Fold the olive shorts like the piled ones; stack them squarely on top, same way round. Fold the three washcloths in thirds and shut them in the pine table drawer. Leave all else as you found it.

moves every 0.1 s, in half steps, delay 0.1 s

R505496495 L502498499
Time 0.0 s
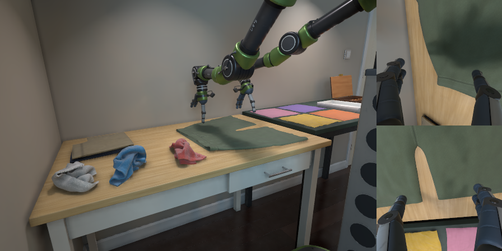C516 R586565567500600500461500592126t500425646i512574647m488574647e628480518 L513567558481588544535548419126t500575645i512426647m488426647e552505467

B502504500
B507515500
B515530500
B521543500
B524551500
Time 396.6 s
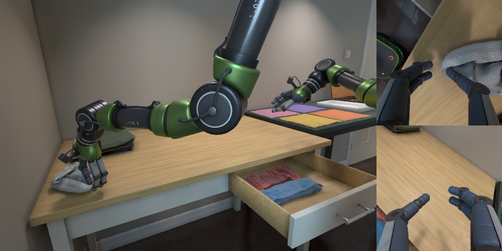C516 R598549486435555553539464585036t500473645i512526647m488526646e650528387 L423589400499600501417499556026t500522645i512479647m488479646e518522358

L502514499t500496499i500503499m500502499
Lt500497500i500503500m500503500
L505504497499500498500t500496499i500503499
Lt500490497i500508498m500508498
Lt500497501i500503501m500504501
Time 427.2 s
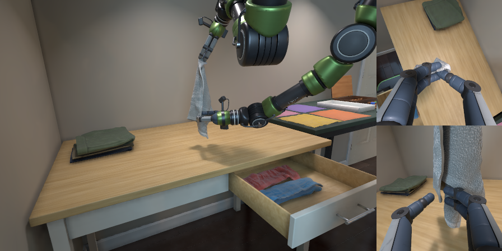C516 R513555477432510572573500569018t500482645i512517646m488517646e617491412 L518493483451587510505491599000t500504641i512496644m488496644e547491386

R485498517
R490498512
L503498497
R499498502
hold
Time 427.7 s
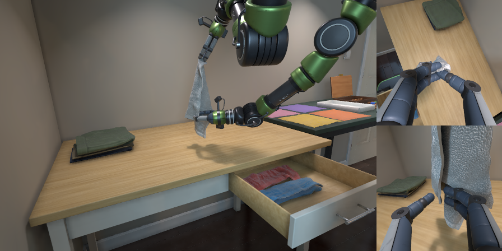C516 R511555480432510572573500569018t500482645i512517646m488517646e611487417 L518493483451587510505491599000t500504641i512496644m488496644e547491386

hold
hold
hold
hold
hold
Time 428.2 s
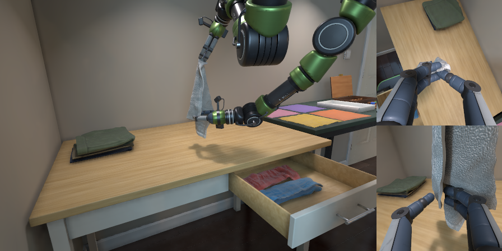C516 R511555480432510572573500569018t500482645i512517646m488517646e611487417 L518493482451587510505491599000t500504641i512496644m488496644e547491386

hold
hold
hold
hold
hold
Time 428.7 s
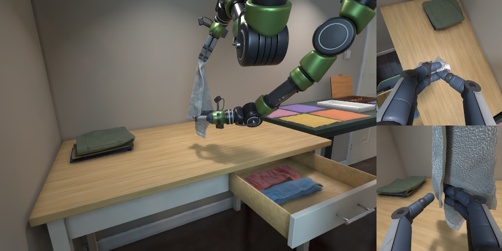C516 R511555480432510572573500569018t500482645i512517646m488517646e611487417 L518493482451587510505491599000t500504641i512496644m488496644e547491386

hold
hold
R502496499t500502500i500499500m500498500
R504496501t500504499i500498500
Rt500512495i500492497m500491497
Rt500502500i500499500m500499500
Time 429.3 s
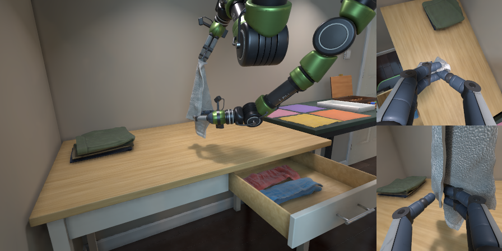C516 R511555480432510572573500569011t500486644i512514646m488514646e611487417 L518493482451587510505491599000t500504641i512496644m488496644e547491386

R502498501t500508497i500494498m500493498
Rt500512495i500490497m500490497
Rt500514494i500489496m500489496
Rt500509496
Rt500505498i500496499m500494498
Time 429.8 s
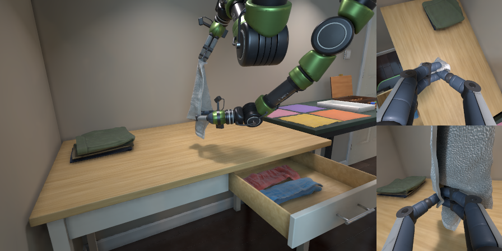C516 R511556480432510572573500569000t500494642i512508644m488509644e610486418 L518493482451587510505491599000t500504641i512496644m488496644e547491386

Rt500507498i500495499m500493498
Rt500514492i500488495m500487494
Rt500518489i500485493m500484492
Rt500519489i500485493m500483492
Rt500518490
hold
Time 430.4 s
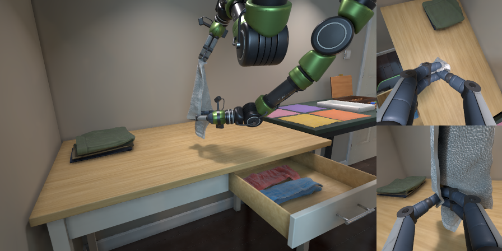C516 R511556480432510572573500569000t500495642i512507644m488508645e610486418 L518493482451587510505491599000t500504641i512496644m488496644e547491386

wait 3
R506496493 L501498498
R511494491
R519494485 L499498498
R526492482 L497498495
R535490481501500498500 L495496495
R543486481501498496500 L493496494
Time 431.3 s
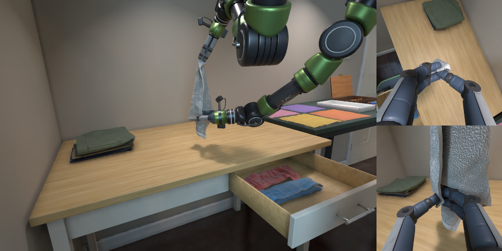C516 R514555479432510572573500569000t500495642i512507644m488508645e618491412 L518493482451587510505491599000t500504641i512496644m488496644e547491386

R552482484505496489500 L490494493504502495500
R561478488507494481500 L488494490507504491500
R566476496511494476500 L486494490510506488500
R566472500512494472500 L484494489510506488500
R567472506512492472500 L486496490508506486500
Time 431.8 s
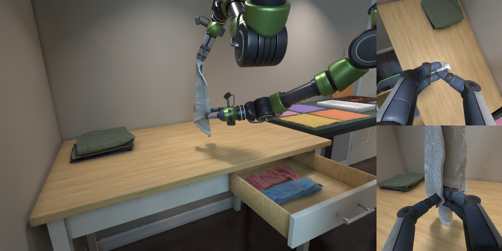C516 R524552476431514571570491571000t500495642i512507644m488508645e634498402 L516492481455588514507488599000t500504641i512496644m488496644e545492384

R564470510512492470500 L484496491508506486500i500515492
R561470513512492470500 L486498492510506486500
R558470516512492470500 L486500492510506486500
R555468518512492470500 L490500493510506486500
R555468519512492470500 L490502491510506486500
